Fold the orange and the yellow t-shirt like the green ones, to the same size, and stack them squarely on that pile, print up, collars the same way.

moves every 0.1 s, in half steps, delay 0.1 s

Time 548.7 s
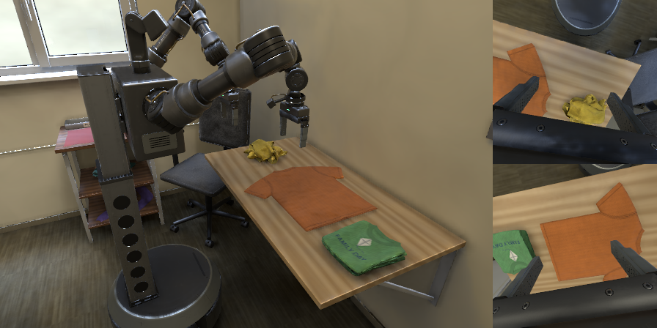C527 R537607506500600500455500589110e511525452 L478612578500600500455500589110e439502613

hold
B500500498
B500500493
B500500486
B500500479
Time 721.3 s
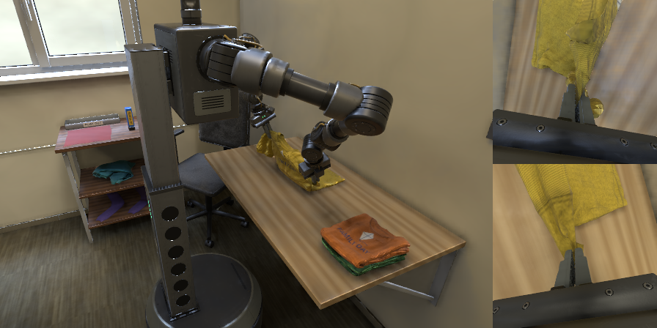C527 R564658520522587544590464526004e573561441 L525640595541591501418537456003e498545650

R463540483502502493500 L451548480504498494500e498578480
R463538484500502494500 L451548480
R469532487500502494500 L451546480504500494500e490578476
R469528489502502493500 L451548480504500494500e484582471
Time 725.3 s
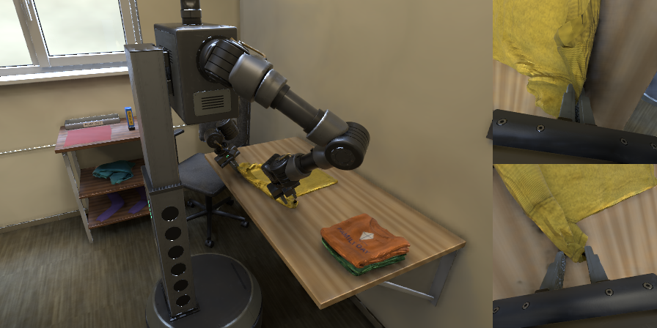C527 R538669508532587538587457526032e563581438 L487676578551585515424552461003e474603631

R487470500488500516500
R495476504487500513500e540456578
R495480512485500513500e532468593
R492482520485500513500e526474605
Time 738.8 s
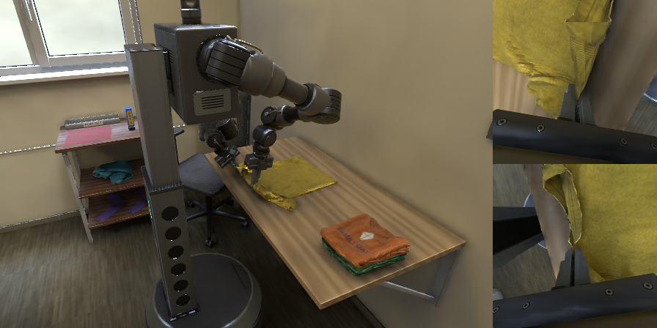C527 R503667535486599503589511545003e561575503 L488676578551585515424552461003e474603631

R487510492510502474500
R489514491510502474500
R489518491508502474500
R489518491507502477500
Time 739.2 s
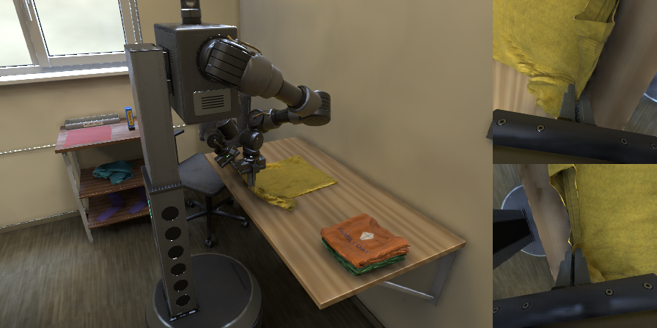C527 R500670533504599510590492543003e554580511 L488676578551585515424552461003e474603631

R489518493508502479500
R491516492508502479500
R492516494507502481500
R494516496507500483500
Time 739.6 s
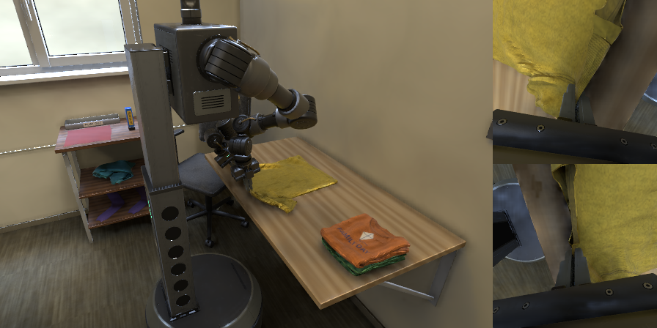C527 R499673532517597515588479542003e546584517 L488676578551585515424552461003e474603631

R495516497506500487500
R495512497503500491500e466512519
R497508497502502493500e476506518
Re487502511
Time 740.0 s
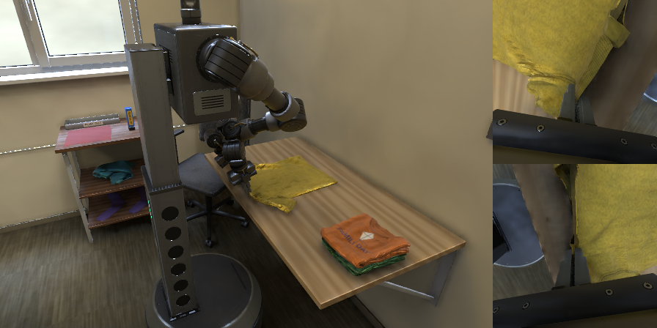C527 R497676532525595519586469540003e536588523 L488676578551585515424552461003e475603631

R499504498
hold
hold
hold
hold
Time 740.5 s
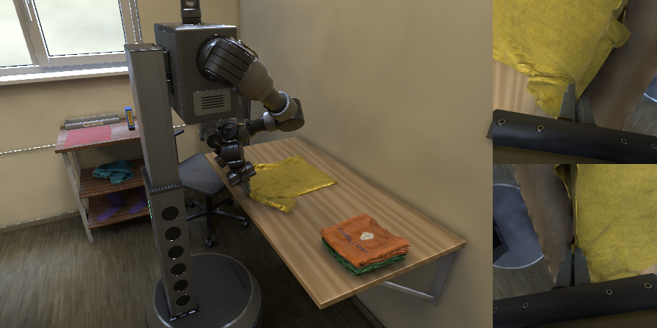C527 R497676532526595519586468540003e535588523 L488676578551585515424552461003e475603631

R499500496499500503529 L498496501500500500529
R499498496 L498494501
R499498496497500503500 L497494499499500503500
R497496497497500503500 L497494499
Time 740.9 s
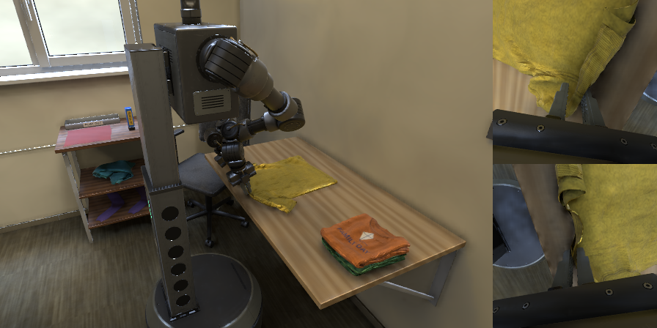C527 R497676531525595519586469540016e536588523 L487675578551585515424552461029e473603632

R497496499497500505500 L497492499499500503500
R497496499 L499492498499500503500
R497494499499500504500 L499494498499500503500
R497488499497498505500 L499496498
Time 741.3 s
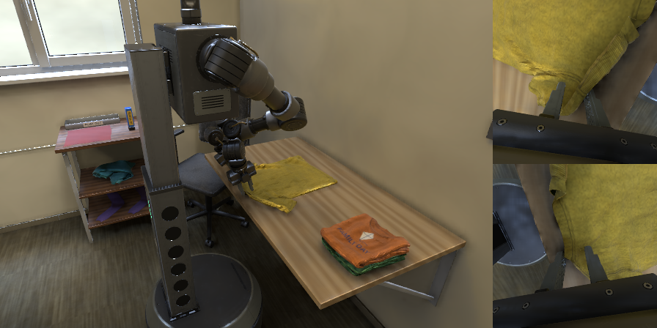C527 R497675531523596517587472540032e538587522 L487674578549586514423550461032e470603634

R497484499496500508500 L497494499
R497480497497500509500 L497492499
R497476497495502512500 L496490499
R497470497494502514500 L495488497
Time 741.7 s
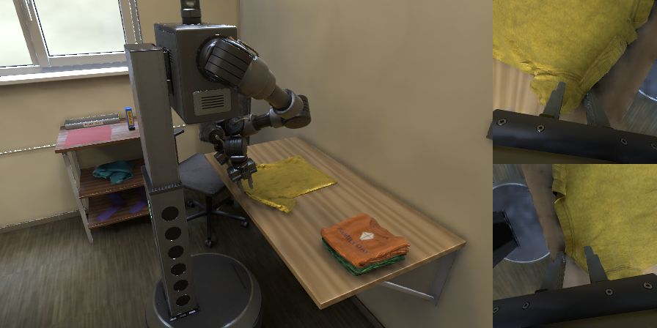C527 R496672530517597515588478541032e541585521 L486672577549586514423550461032e468604635

R499468496494504514500 L497486497
R501470496495506512500e531464498 L497486497
R501470496497506511500e525458507 L497486499
R503470495497506509500e523458507 L496484499
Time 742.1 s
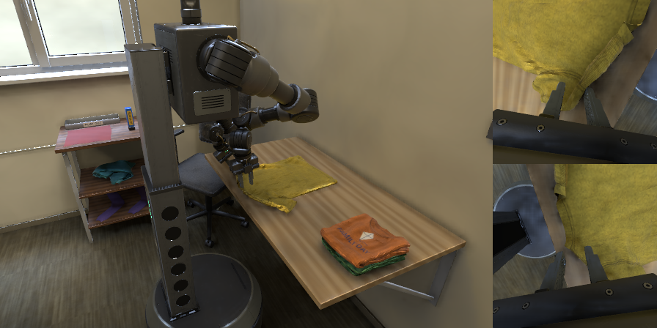C527 R496664530508599511592489538032e549576520 L486669577549586514423550461032e461605637

R508472491496510508500e525466498 L496484499501500497500
R513474487496514508500 L497486499
R521474481496520508500 L499486496
R531474478496524506500 L499484498
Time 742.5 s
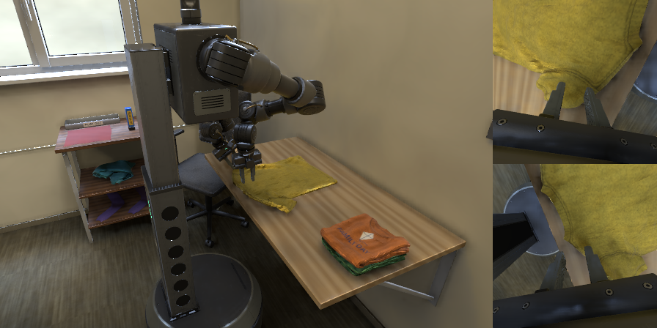C527 R498659528503600509595494532032e553572519 L485667577549586514423551461032e458606638

R537474471494528506500 L498484501
R540474468493532504500 L498486501
R546476466493536504500 L499486498
R545478464495536504500 L499484498
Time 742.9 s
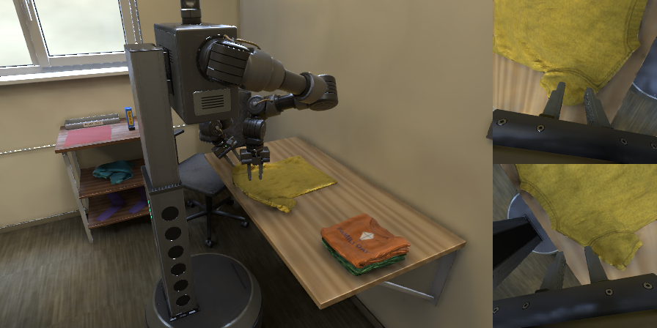C527 R505654522501600504599499511032e561566512 L485664577549586514423551461032e454606639

R546478466496536501500 L499484498
R540478468496536501500 L499484498499500498500
R535480472496534501500 L500484500
R532482475496534501500 L500484500
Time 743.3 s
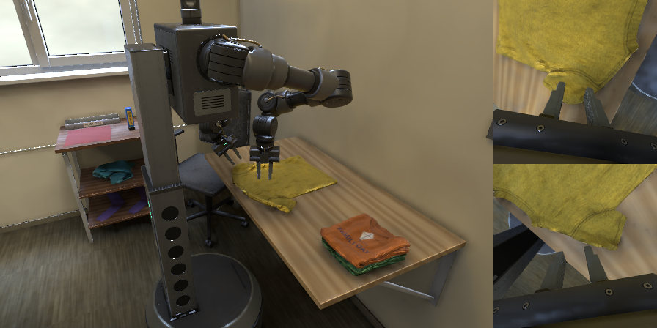C527 R515649515500600501599500483032e570558499 L485660576550585514424551461032e450606640

R529484478498532501500 L502486499
R525486479500530500500 L502486499
R523486480499530498500 L500484500
R522486482499530498500 L500482500
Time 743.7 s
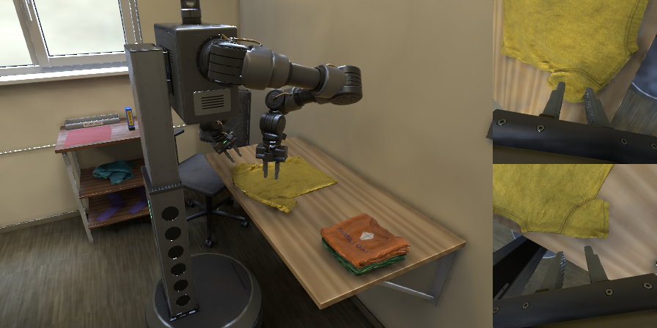C527 R520646511500600500593500464032e573555493 L485658576550586514424551461032e448606641

R522486482500530500500e512476471 L503484501501500497500
R522486482500530500500 L504484501
R520486483500530500500 L504484499
R520486483500530500500 L504484499
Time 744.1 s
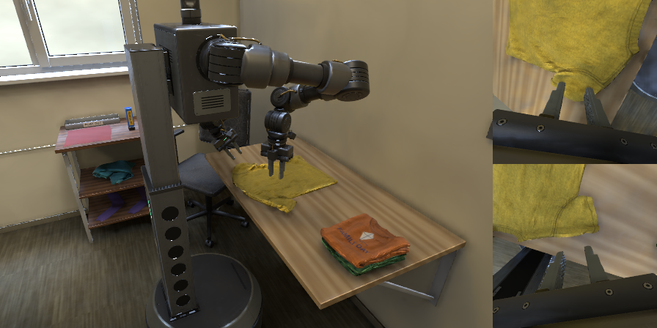C527 R524644507500600500583500445032e576551487 L486654577551585514424552461032e447606641

R518488484500528500500 L504482499
R516490484500528500500 L504482501
R517490486500530500500 L504484501
R517490488500530500500 L504484501
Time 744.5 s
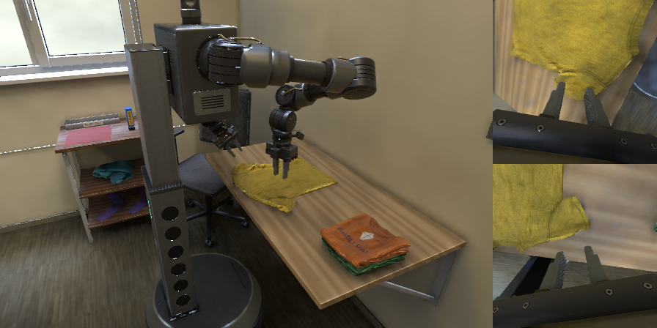C527 R528641504500600500570500429032e578547481 L486651577551585514424552461032e445606642

R515490489500530500500 L504482501
R511492488500530500500 L504482501
R508494491500526500500 L504486501
R506496494500520500500 L504488501
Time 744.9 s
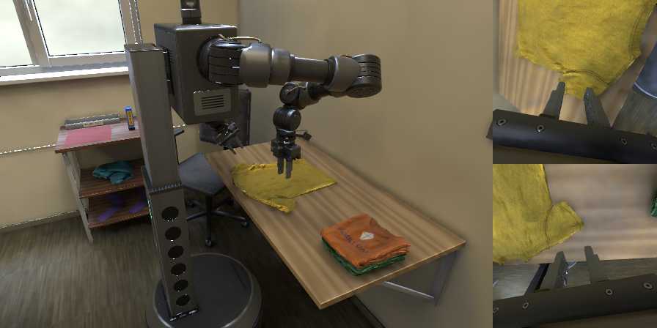C527 R531639502500600500552500414032e579544474 L487647577551585514424552461032e443606642

R505496496500516500500e502500487 L504490501
R505498496500512500500 L504494499
L502496499501500497500
hold
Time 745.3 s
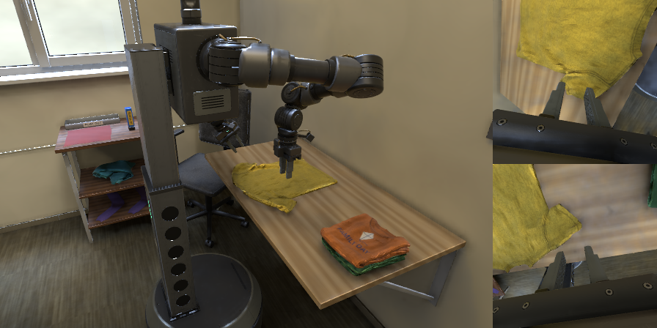C527 R532639501500600500544500410032e580544472 L488646577551585515424552461032e443606642

hold
hold
hold
L506502494497498499500
L515506487493496498500e516500497
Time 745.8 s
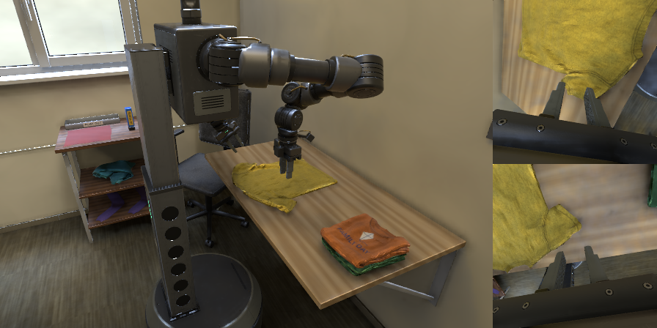C527 R532639501500600500544500410032e579544472 L488645577552584515425553461032e444606642

L527508479488494495500e530498496
L538512469481494493500e542496495
L548514461477492493500e554494491
L557516454473490494500e565490487
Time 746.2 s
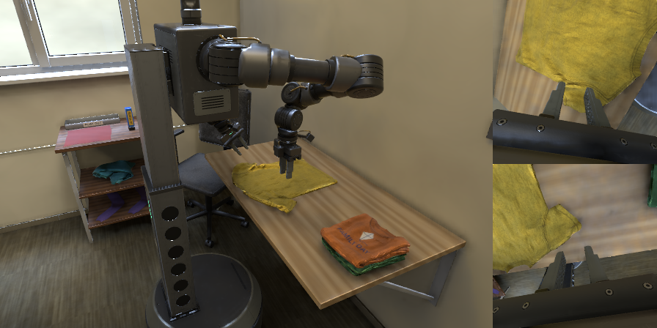C527 R532639501500600500544500410032e580544472 L496648571555583507429551451032e452606641

L563516448471488495500e575486484
L570518442467486496500e584480479
L573518441466486498500e591470477
L576516442463484503500e598462477
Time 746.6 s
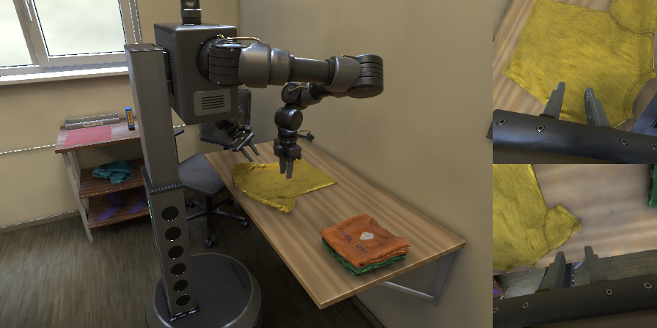C527 R532639501500600500544500410032e580544472 L510652559557582494436540434032e469602636

L577516446465482507500e601454474
L577516452466480511500e599444468
L579512458469476516500e605436462
L578508468475474519500e602426459
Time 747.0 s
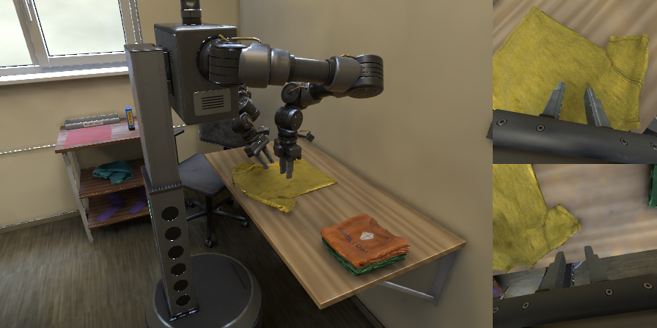C527 R532639501500600500544500410032e580544472 L526655549553583483445519419032e490591630

L579504479478470522500e599416455
L579500491482466523500e592410452
L581492503486460523500e584406448
L578484515492456521500e575402444
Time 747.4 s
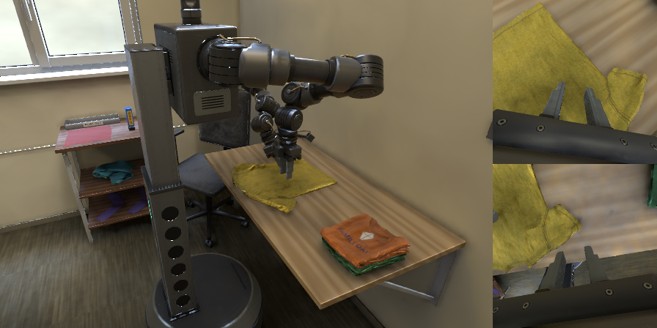C527 R532639501500600500544500410032e580545472 L540655547546587482461502408032e505578623

L576476522495454518500e566400443
L576466528499452515500e555404442
L571460532502450512500e544412442
L567454533503450510500e535414447
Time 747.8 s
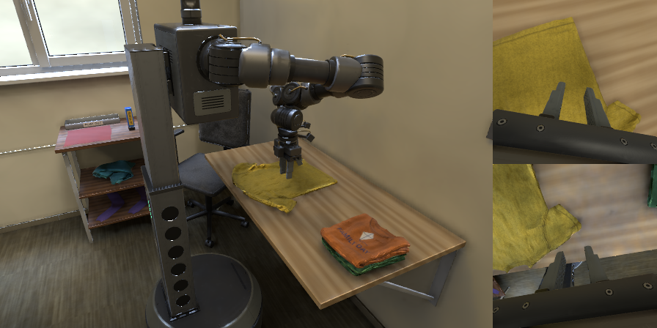C527 R532639501500600500544500410032e580545472 L556650552539592493493496400032e519559612

L559452532502452506500e527420447
L553452529503456503500e520432451
L544454526504460501500e515440455
L536458522504466499500e510452465
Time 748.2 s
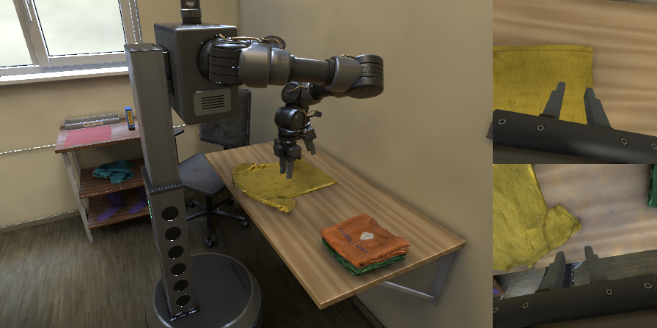C527 R532639501500600500544500410032e579544472 L568640558535593507526498403032e525543602

L529464518501472497500e506460473
L521472514501480497500e503470478
L513484508502488499500e503482482
L505492503
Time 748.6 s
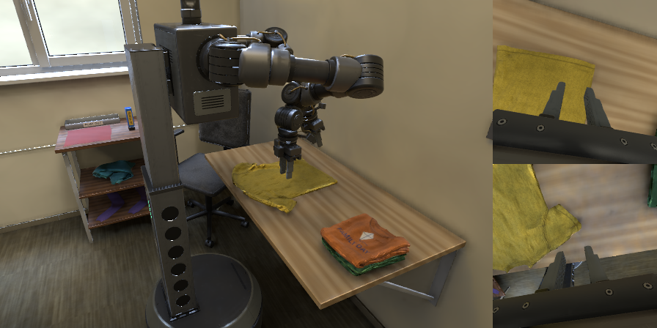C527 R532639501500600500544500410032e579545472 L574634561534593515543499410032e526534595

L500498500500498500500
hold
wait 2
R500502500 L500502500
R500510500e500512500 L500510500e501512502
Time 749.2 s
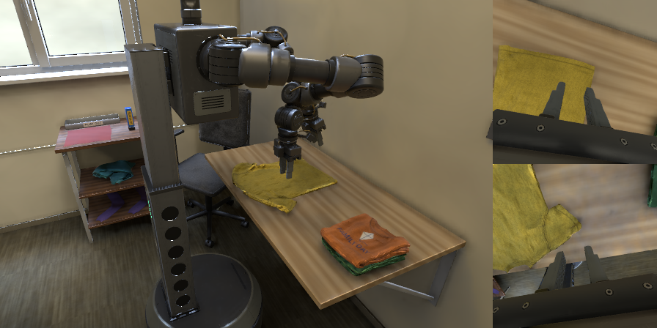C527 R532639501500600500544500410032e580545472 L574633561534593515544499410032e526533594

R499524498e500526500 L500526500e501526502
R499540498e501540502 L498540501e501540502
R500552500e500552500 L501552502e500550500
R501560502e497560499 L501560502e500558500
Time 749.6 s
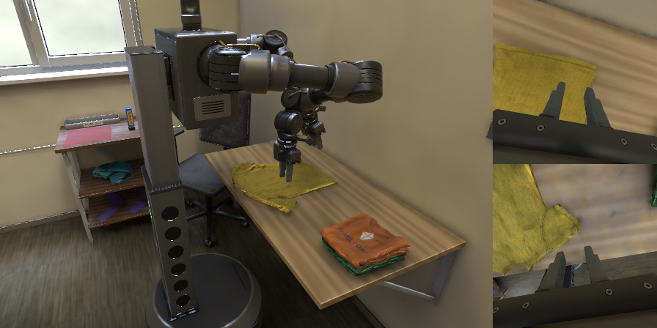C527 R532644501500600500544500410032e580549472 L574638561534593515544499410032e526538594

R500558500e499558498 L500558500e500556500
R500552500e499552498 L499552498e500552500
R498546501e500548500 L500546500e500546500
R498544501e500546500 L500544500e500546500
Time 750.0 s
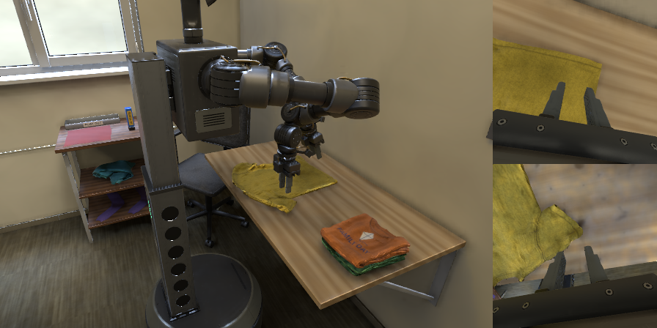C527 R532655501500600500544500410032e579561472 L574650561534593515544499410032e526550594

R500542500e500542500 L500542500e500542500
R500544500e500542500 L500542500e500542500
R500540500e500540500 L500540500e500538500
R500530500e501532502 L500530500e501532502
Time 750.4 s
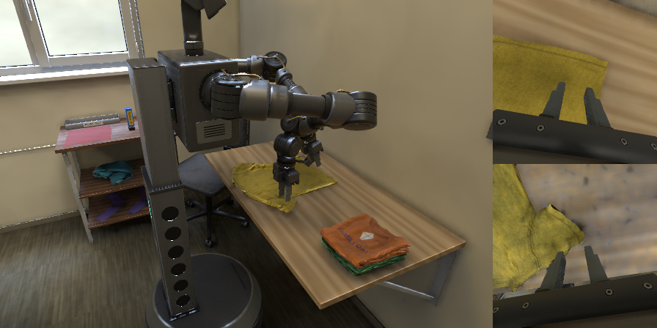C527 R532665501500600500544500410032e579570472 L574659561534593515544499410032e526559594

R500516500e501518504 L498518501e499522503
hold
hold
hold
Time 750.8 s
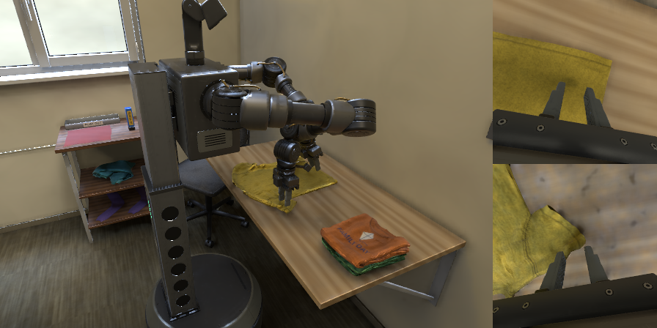C527 R532669501500600500544500410032e580574472 L574663562534593515544499410032e526563595

hold
R500502500
L504500499500500500504
L511504494
